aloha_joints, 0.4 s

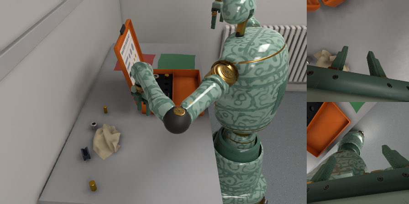R joints 140 47 -69 123 -96 143 -145, 294 -187 367, 0 0 -100, 0 -100 0, 110. L joints 135 91 -113 127 -128 120 -104, 375 414 133, 0 2 -100, -99 16 0, 46. Torso joints 225. Base. Camera -151 1086 861, 45 -64 -62, -83 -56 -2
[2.348, 1.587, -1.973, 2.212, -2.230, 2.103, -1.817, 0.42, 2.449, 0.814, -1.209, 2.149, -1.667, 2.502, -2.530, 1.00, 0.225, 0.000, 0.000, 0.000]

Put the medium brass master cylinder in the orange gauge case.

[2.284, 1.709, -1.869, 2.023, -2.404, 2.228, -2.160, 0.42, 2.450, 0.813, -1.209, 2.149, -1.668, 2.503, -2.531, 1.00, 0.225, 0.000, 0.000, 0.000]
